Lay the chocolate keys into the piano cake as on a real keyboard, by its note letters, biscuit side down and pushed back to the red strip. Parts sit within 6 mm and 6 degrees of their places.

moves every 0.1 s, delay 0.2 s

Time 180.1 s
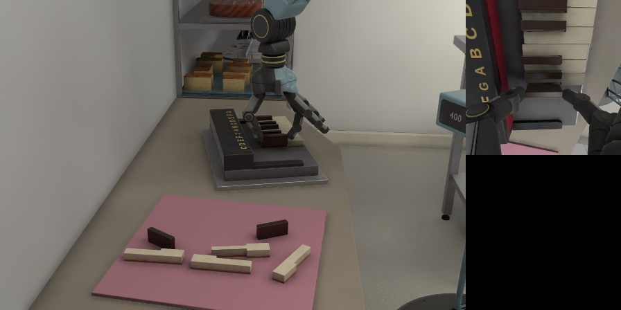C523 R524630599504600501600496509060t500459676i530626655m500542679r470623658e573474542

hold
R500500499
hold
hold
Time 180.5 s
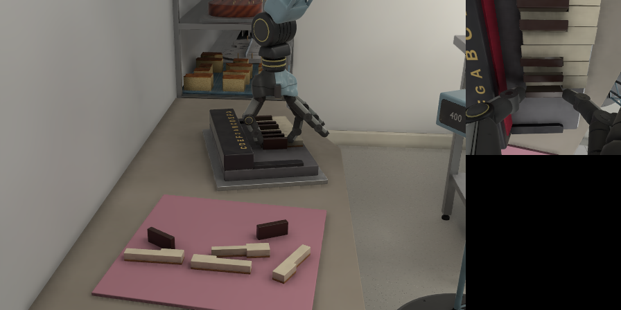C523 R524631599503600501600497509060t500459676i530626655m500542679r470623658e572474543

Rt500491500m500505500
Rt500490500m500507500
Rt500489500m500507500
Rm500504500
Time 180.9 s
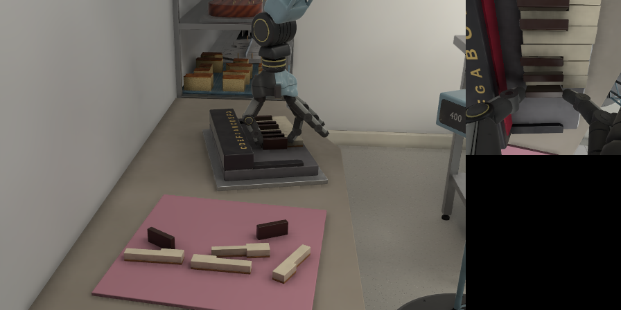C523 R524631599503600501600497509065t500456676i530626655m500544679r470623658e572474543

Rt500499500m500501500
Rt500502500
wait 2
Rt500502500
hold
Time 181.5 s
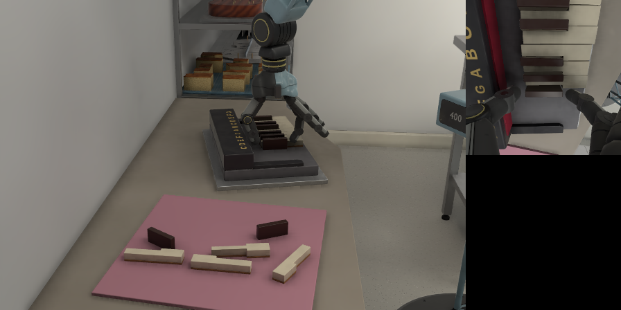C523 R524631599503600501600497509075t500451676i530626655m500549679r470623658e572474543

hold
R500494500t500495500i500498502m500503500
R500486500t500492500m500506500
R499477497t500488499m500510499
R496474493t500488499m500511499
R490480483t500487500m500512500
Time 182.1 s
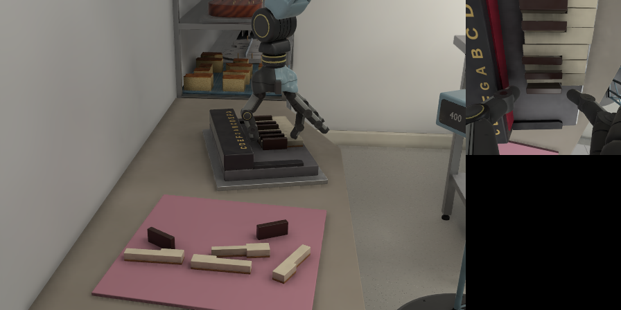C523 R524626599503600501600497509086t500445676i530625657m500554679r470623658e576472541

R485490473500499499500t500488500m500511500
R477497459500498499500
R472500449
R469500442500498500500
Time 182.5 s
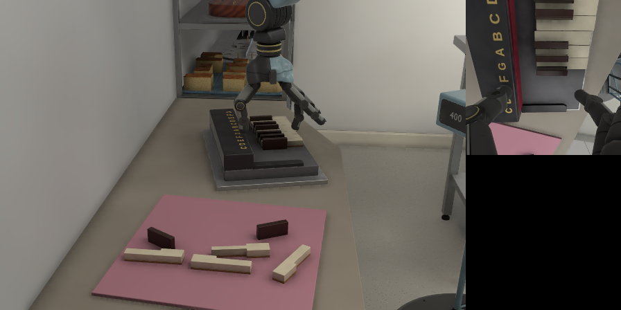C523 R519620591503600501599497509111t500432676i530625657m500566678r470623658e579470537

R467501440m500501500
R467500440499498500500
R467501440
R467500441500499500500
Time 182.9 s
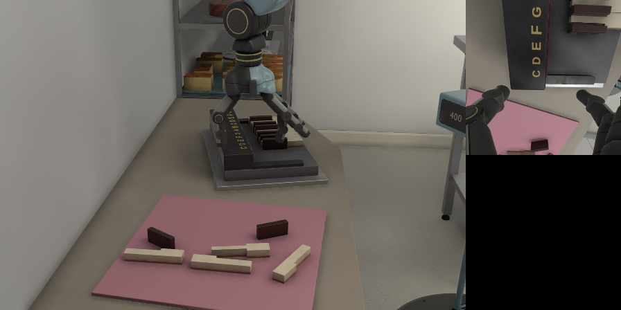C523 R505620563504600501599496512115t500430676i530624657m500569678r470623658e578475520

R467500441500498500500e495515475
R467500440
R467500441499498500500
R467501440
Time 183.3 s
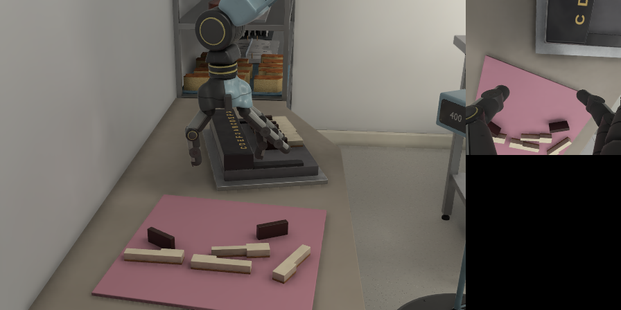C523 R491620538505600501599495514116t500429676i530624657m500569678r470623658e576482509

R467503440
R467507440499498501500
R468513443
R472518450499498500500
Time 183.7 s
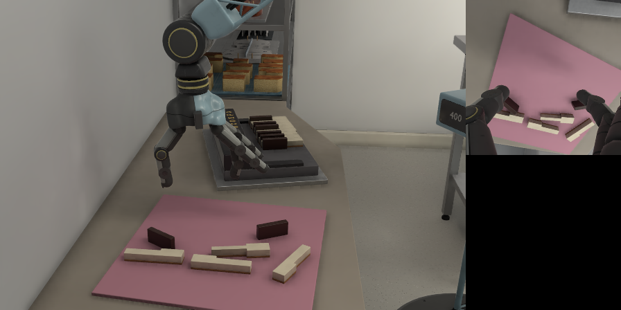C523 R477621513505600502599495516116t500429676i530624657m500569678r470623658e572493498

R477521459
R484517472
R491511483
R496504493
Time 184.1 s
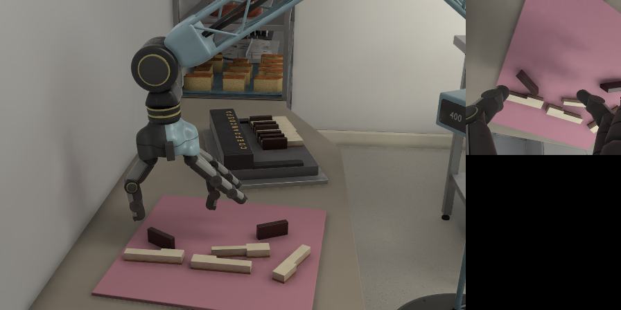C523 R468629494506600502598494518116t500429676i530624657m500569678r470623658e566506492

hold
hold
hold
hold
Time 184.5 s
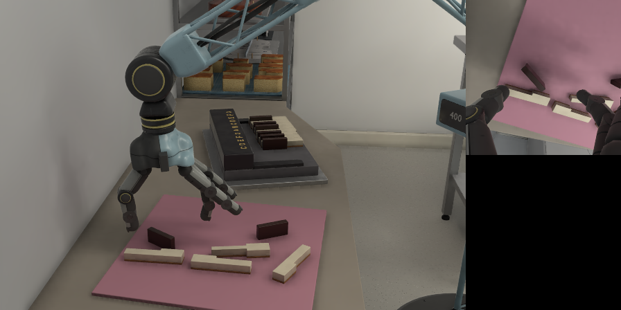C523 R466630493505600501598494518116t500429676i530624657m500569678r470623658e565508491

R500506500
R500512500
R500519501
R500521501
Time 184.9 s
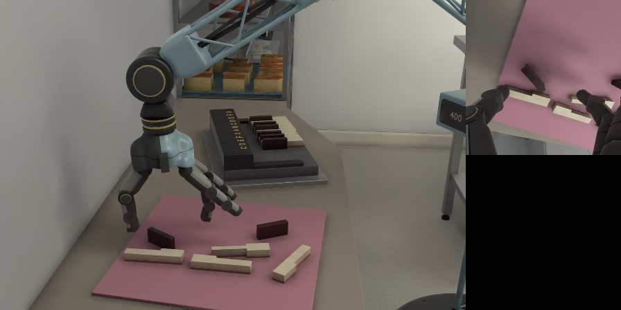C523 R467632493505600501598495518116t500429676i530624657m500569678r470623658e564509491

R501519500
R501516499
R500509500500499501500
R499504500
